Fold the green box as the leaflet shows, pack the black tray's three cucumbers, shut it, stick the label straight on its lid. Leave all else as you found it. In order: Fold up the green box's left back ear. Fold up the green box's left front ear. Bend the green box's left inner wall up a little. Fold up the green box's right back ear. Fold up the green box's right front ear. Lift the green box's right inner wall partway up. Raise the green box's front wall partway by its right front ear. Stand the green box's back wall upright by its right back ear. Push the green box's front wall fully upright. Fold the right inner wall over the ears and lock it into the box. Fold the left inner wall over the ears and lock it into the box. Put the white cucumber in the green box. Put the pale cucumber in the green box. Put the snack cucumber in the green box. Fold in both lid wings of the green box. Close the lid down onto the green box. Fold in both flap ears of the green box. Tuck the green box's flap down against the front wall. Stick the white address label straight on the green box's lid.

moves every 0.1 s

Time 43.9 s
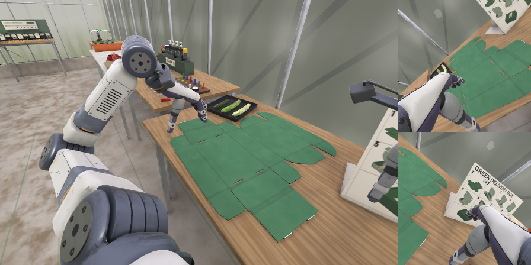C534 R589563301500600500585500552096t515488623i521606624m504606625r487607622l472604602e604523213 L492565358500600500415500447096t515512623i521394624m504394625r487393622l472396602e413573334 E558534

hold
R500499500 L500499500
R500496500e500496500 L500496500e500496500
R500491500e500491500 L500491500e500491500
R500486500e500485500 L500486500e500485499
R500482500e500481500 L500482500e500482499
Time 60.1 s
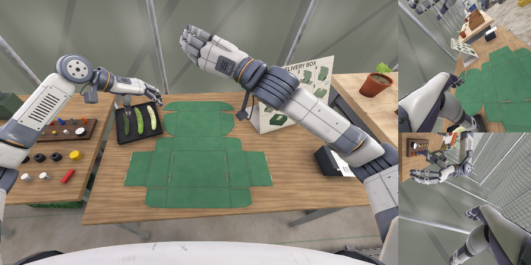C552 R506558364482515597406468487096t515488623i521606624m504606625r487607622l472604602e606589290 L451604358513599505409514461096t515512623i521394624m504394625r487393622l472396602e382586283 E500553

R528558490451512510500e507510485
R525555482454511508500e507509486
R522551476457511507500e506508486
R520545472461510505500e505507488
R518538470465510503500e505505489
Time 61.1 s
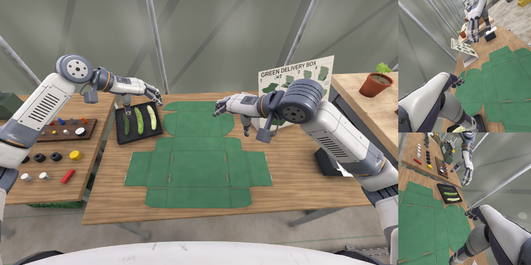C552 R526602336493598518422484560096t515488623i521606624m504606625r487607622l472604602e612596277 L451604358513599505409514461096t515512623i521394624m504394625r487393622l472396602e382586283 E500553

R507509484487503499500e501501497
R505506489491502499500
R503503494
R501502497498501500500
hold
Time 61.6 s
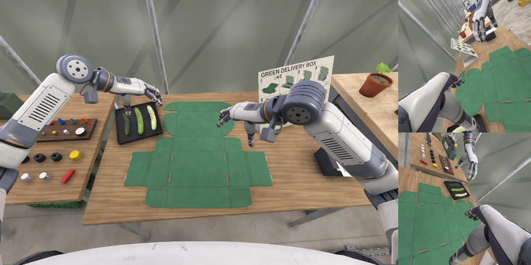C552 R528605330494600504424493565096t515488623i521606624m504606625r487607622l472604602e612597275 L451604358513599505409514461096t515512623i521394624m504394625r487393622l472396602e382586283 E500553

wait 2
Lm500502500
Li498500500m500519499r500511501l500502501
Li496500500m500544485r500542494l502524507
Li495500500m502554462r502563467l506554496
Lm502540457r503550448l507560468
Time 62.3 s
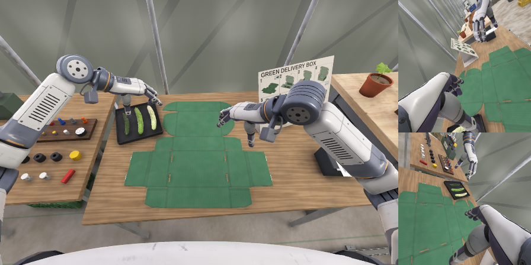C552 R528605330494600504424493565096t515488623i521606624m504606625r487607622l472604602e612597275 L451604358513599505409514461080t515512623i517394624m504440608r488439612l474425609e382586283 E500553

Li498500500m502516470l505537455
Ll501510466
Lm500501494l500500486
Lm500500496r500499495l500499494
Rm500498500 Lm500500497
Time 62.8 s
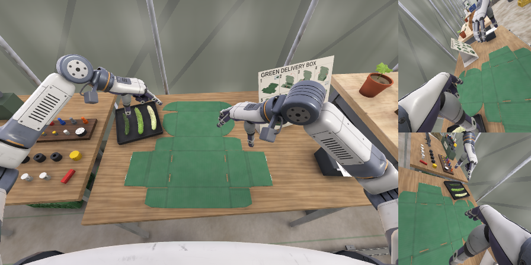C552 R528605330494600504424493565096t515488623i521606624m504606625r487607622l472604602e612597275 L451604358513599505409514461072t515512623i515394624m506456576r490461569l478462562e382586283 E500553

Ri498500500m500481499r500489501l500498501 Lr500500498
Ri496500500m500456485r500458494l502476507 Lr500500499
Ri495500500m502445462r502437467l506446496
Rm502460457r503451448l507440468
Ri498500500m502484470l505463455
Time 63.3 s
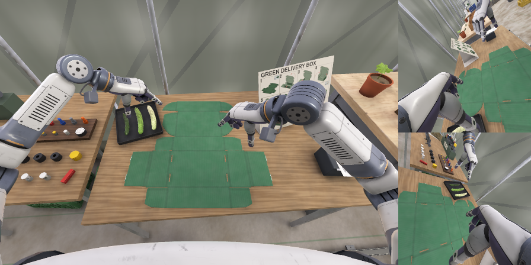C552 R528605330494600504424493565073t515488623i516605624m505547590r489543590l477549596e612597275 L451604358513599505409514461072t515512623i515394624m506456575r490460566l479461560e382586283 E500553

Rm501496488l501490466
Rm500499494l500500486
Rt500501500i500499500m500500495r500500495l500501494 Lt500499500i500501500
R500504500t500512501i500489501 L500505500t500488501i500511501
R500511500t500515501i500487501 L500511500t500488501i500513501
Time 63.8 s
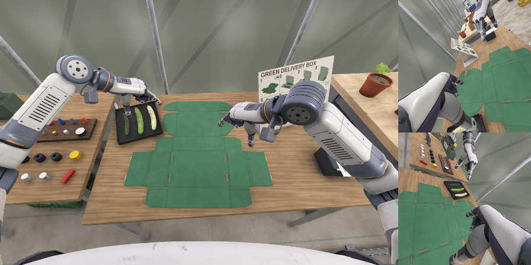C552 R528606330494600504424493565066t515492624i515601625m506544574r490540567l479539560e612597275 L451605358513599505409514461066t515508624i515399625m506456575r490460566l479461560e382586283 E500553

R500522500t500513499i500485495 L500523500t500487499i500515495
R500533500t500511493i500486487 L500533500t500489493i500514487
R500542501t500513484i500487483 L500543500t500487485i500513483
R500548501501500499500t501510485i501490489 L500547500t501489485i501510489
R500548501t501508489i501497495 L500548500t501491489i501503495
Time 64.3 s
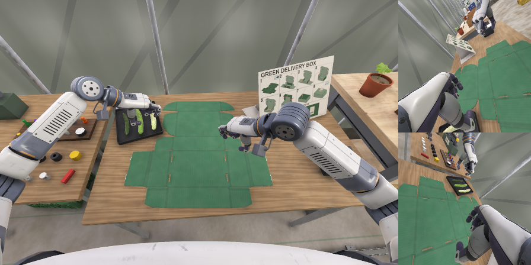C552 R528623331495600504424493565031t516515610i516577609m506544574r490540566l479539560e613602267 L451622358513599505409514461032t516486611i516423608m506456575r490460566l479461560e383593279 E500553

R500545500t500504496i500498499 L500545500t500495495i500502499
R500536500 L500537500
R500526500t500501500i500499500 L500526500t500497499i500503499m500500499l500500499
R500515500 L500515500t501495499i501505499m500500497r500499498l500500498
R500506500 L500506500501500500500t500499500i500502500m500500499r500499500l501500500
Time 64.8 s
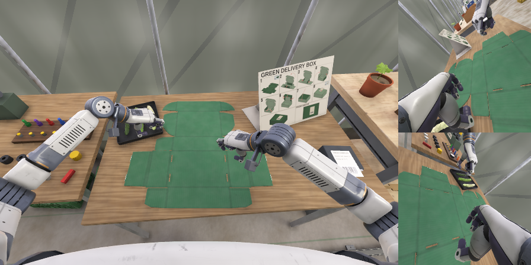C552 R528640331495600505424493565025t516519607i516575608m506544574r490540566l479539560e611606261 L451639358513599505409514461023t516479606i517427607m506456573r490460566l478461559e386598276 E500553

Lt500502501i500498501m500500501r500500501
Ll500500501
hold
R499502500 L500501501
R493508501 L500505502500501500500
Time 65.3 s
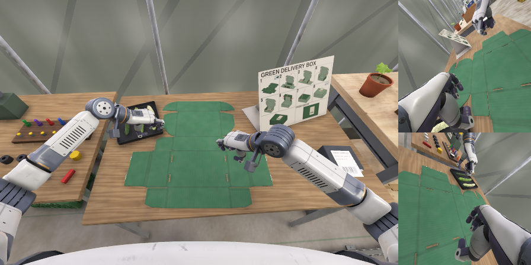C552 R528641331495600505424493565025t516519607i516575608m506544574r490540566l479539560e611607261 L451640358513599506409514461026t516481607i517425608m506456574r490460566l478461560e386599276 E500553

R486518501499500499500 L500511503
R479529502 L499519505500502500500
R476538503499500499500 L499526507500504500500
R478542502499500499500 L498530508500504500500
R483543502499500499500 L499532508500504500500
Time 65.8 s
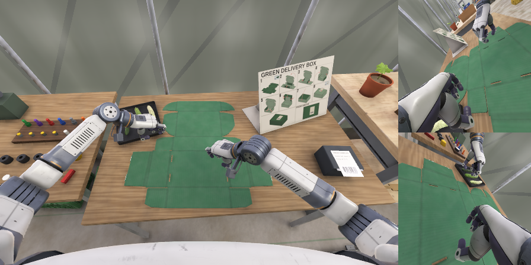C552 R518658332497600503424496565025t516519607i516575608m506544574r490540566l479539560e601614262 L451652361513599505407514466026t516481607i517425608m506456574r490460566l478461560e391602278 E500553

R491540501500500499500 L499531508500504500500
R497536500 L499527507500504500500
R501527500 L499520505
R501518500 L499514503500501500500
R500511500 L499507502
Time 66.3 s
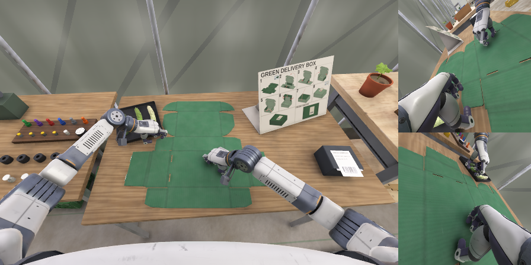C552 R516671333498600503424496565025t516519606i516575608m506544574r490540566l479539560e596618261 L450663364514599504406514470026t516481607i517425608m506456574r490460566l478461560e398605281 E500553

R500512499t501501500
R501512500
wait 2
L500501502
hold
Rt502500501
hold
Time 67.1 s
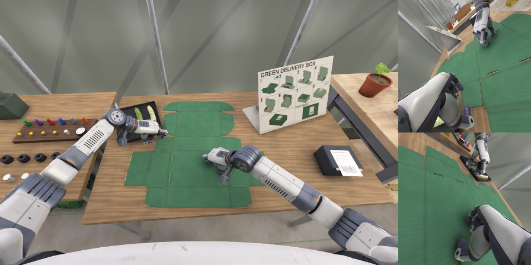C552 R516671333499600503424497565025t516520606i516575607m506544574r490540566l479539560e596618262 L451663364514599504406514470026t516481607i517425608m506456574r490460566l478461560e398605282 E500553

Rt502499501 L499502504
L499502505
L500502504
Rt501499502
hold
Ri500500501
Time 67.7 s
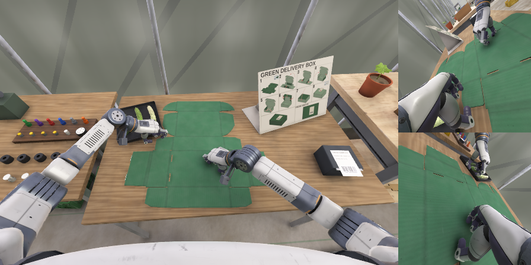C552 R516671333499600503424497565025t517519606i516574607m506544574r490540566l479539560e596618262 L451663365514599504406514470026t516481607i517425608m506456574r490460566l478461560e399605283 E500553

R500512500 L500504502
L500511502
L501518502
L503521502
L505518502
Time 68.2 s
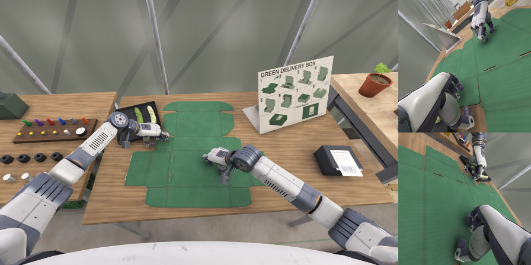C552 R516671333498600503424497565025t517519606i516574608m506544574r490540566l479539560e596618262 L451669365514599504406514470026t516481607i517425608m506456574r490460566l478461560e401607283 E500553

Rt501500502 L508511502
L509505502
hold
Ri500501500 L505501501t501499500
L505496501
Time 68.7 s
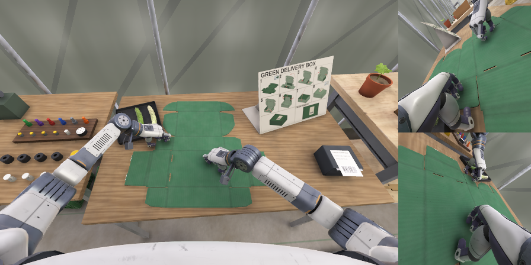C552 R517671333499600503424497565025t516519606i516574608m506544574r490540566l479539560e596618262 L453670365513599505406514470027t515483607i517425608m506456574r490460566l478461560e403608284 E500553

L505490502500501499500t501498499e494496500
L506484502501500496500t502497498e492496498
Rt502500502 L508481502502499493500t502496498
L509480501503498490500t503496498
Rt503501502 L512481501503496488500t503496498
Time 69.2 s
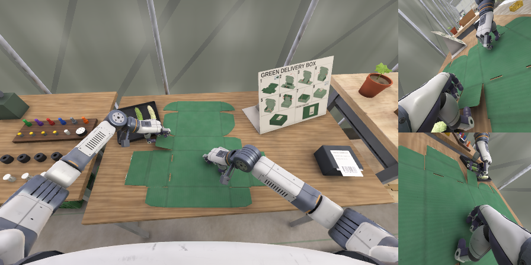C552 R517671333499600503424497565025t516519606i516575608m506544574r490540566l479539560e597618262 L455661366523597509408525469026t516482606i517425608m506456574r490460566l478461560e400607282 E500553

L513484501503495488500t504496498
L515487502504495489500t503497499
Ri499500500 L517491501503495490500
L519493501502495493500
Rt504501502 L521497502500495498500
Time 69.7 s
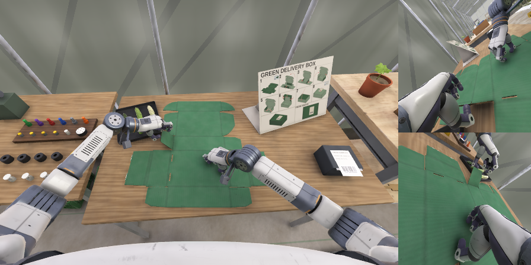C552 R517671334499600503424497565025t516519606i516575608m506544574r490540566l479539560e596618262 L462652366536592516416540463022t518478604i517425608m506456574r490460566l478461560e399610277 E500553

L524502502498495504500t501501501
L528507502495493508500t501502502
Rt505501502 L532511502494491509500t500504503
L535514503496490506500
L535515503499490502500t498507503
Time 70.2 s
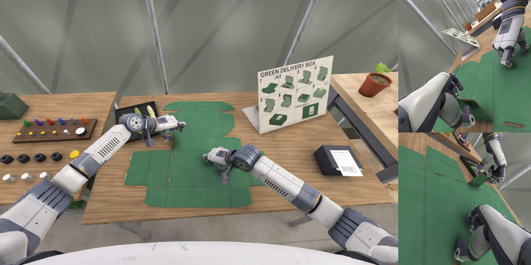C552 R516671333499600503424497565025t518519606i516575608m506544574r490540566l479539560e596618262 L476654366523596514418527449025t518481607i517425608m506456574r490460566l478461560e401610279 E500553

L532513504501490500500t498503501
L526519502500490500500t498502500
L518524503500490499500
L511526503499491501500t499500500
L505525503497495504500t500499500
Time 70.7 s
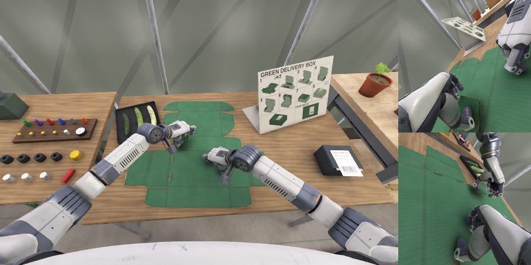C552 R516671333499600503424497565025t518519606i516575608m506544574r490540566l479539560e596618262 L486664367520596517427526437027t516483607i517425608m506456574r490460566l478461560e411616278 E500553

L502520503496498505500
L500512503497500503500t501499500
Lt502499500
Lt502499500
L499497501499500501500
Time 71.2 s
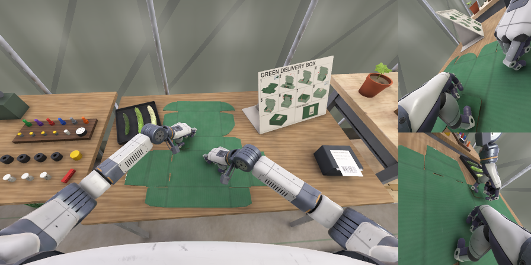C552 R517671334499600503424497565025t518519606i516575608m506544574r490540566l479539560e596618262 L486667367516598514427521435026t517481606i517425608m506456574r490460566l478461560e414616280 E500553

L498483501498500502500
L496467501497501503500
L492457500497503503500t501500500
L488458498498506502500t499500500
L483465496498509501500t498500500
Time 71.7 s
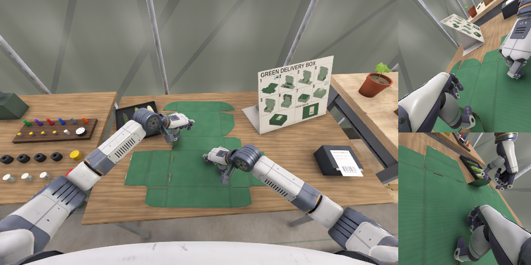C552 R516671333499600503424497565025t518519606i516575608m506544574r490540566l479539560e596618262 L482649366512599510422516439025t518481606i517425608m506456574r490460566l478461560e408612283 E500553

L479475490498510501500
L476488480499509501500
Ri500499500 L473498467499509500500
L470503453499509500500
Ri500499500 L468503444500509500500
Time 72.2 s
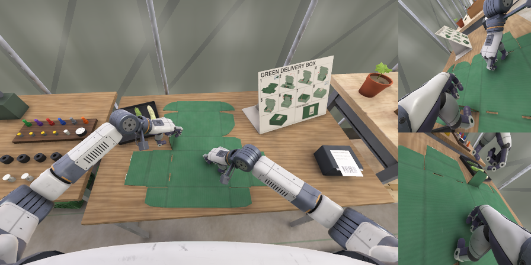C552 R516671333499600503424497565025t518519606i516574608m506544574r490540566l479539560e596618262 L469644349512599507413514453025t516481606i517425608m506456574r490460566l478461560e393606275 E500553

Ri500501500 L469503440500508500500
Rt503502502i500501500 L473503445499507499500
L480503458499505499500
L488502474499503500500
Rt503502503 L494502490
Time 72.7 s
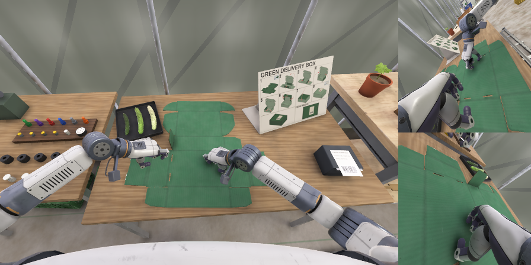C552 R517671333499600503424497565025t518519606i516575607m506544574r490540566l479539560e596618262 L458645326513599507409515461025t516481606i517425608m506456574r490460566l478461560e376598256 E500553

hold
hold
L500501502
L500501501
L497507494499501500500
L493515484500503500500
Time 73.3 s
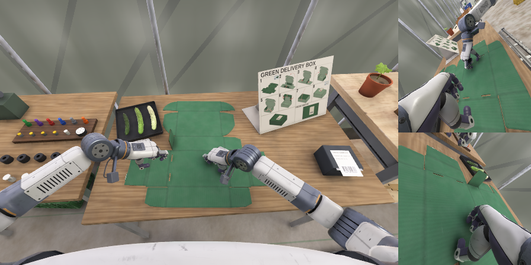C552 R516671333499600503424497565025t518519606i516575608m506544574r490540566l479539560e596618262 L457646325513599506409514461025t516481606i517425608m506456574r490460566l478461560e375597254 E500553

L487525471500505500500
L483533462500506500500
L484536463499506500500
L488535471499505500500
L493531484
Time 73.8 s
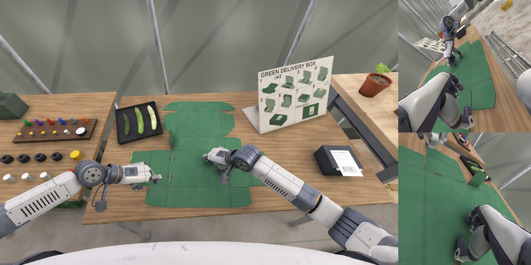C552 R517671333499600503424497565026t517519606i516575608m506544574r490540566l479539560e596618262 L451661308513599505406514470025t516481606i517425608m506456574r490460566l478461560e370592244 E500553

L498528495500501500500
L502522501
L503517502
Rt504503502 L506510502
L509504502
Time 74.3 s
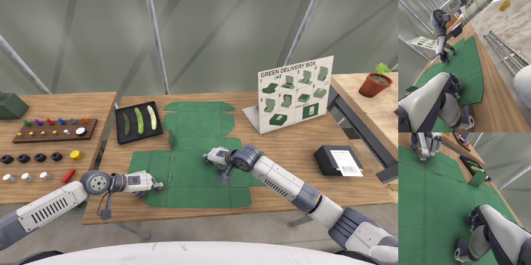C552 R516671333499600503424497565026t517519606i516575608m506544574r490540566l479539560e596618262 L451671307513599505405514471025t516481606i517425608m506456574r490460566l478461560e372597242 E500553

L508503502
L505503502
L504499501t501499500
L505493501
L506486502500500497500t502498500
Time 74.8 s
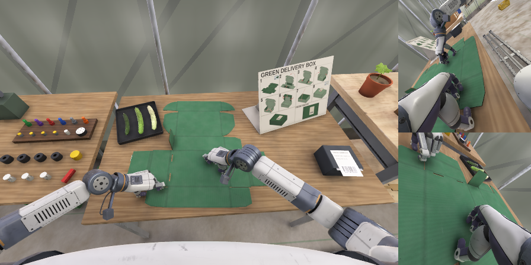C552 R517671333499600503424497565025t517519606i516575607m506544574r490540566l479539560e596618262 L453669306513599505405514471027t515483607i517425608m506456574r490460566l478461560e373597243 E500553

L507481502501500494500t502497499
L508479501502498491500t502496498
Rt504504502 L510479501503496489500t502495498
L512481501504495488500t503494497
L515484502504495487500e498498491
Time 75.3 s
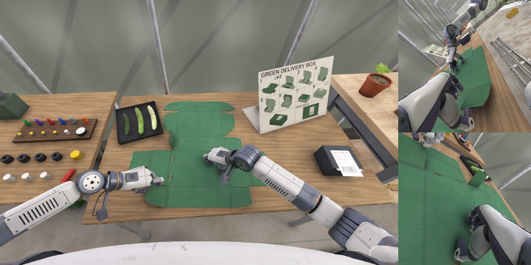C552 R517671333499600503424497565025t517519606i516575607m506544574r490540566l479539560e597618262 L456659307526596510409528469028t516483607i517425608m506456574r490460566l478461560e370593240 E500553

L517487502503495489500t503494498e501502492
L519491502502495491500e504507492
L521495502501494495500e504507498
L522499502499494500500t501500501e504507505
L524503503497495505500t501502502e510516507
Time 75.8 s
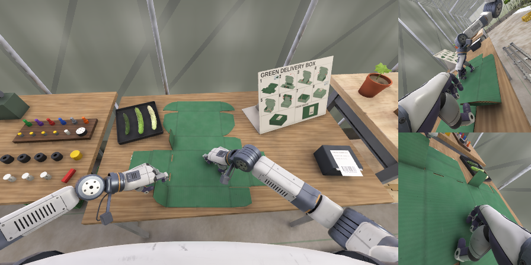C552 R517671334499600503424497565025t517519606i516575607m506544574r490540566l479539560e596618263 L463652308535592516416538462020t518475603i517425608m506456574r490460566l478461560e369592239 E500553

L527507504496494507500t500504503e520530502
L527510506496492508500t499507504e529539496
L530509507497490505500t497508504e536543491
L531505506499489502500t497504502e538540487
Rt504504503 L530511503500489500500t497503501e541538483
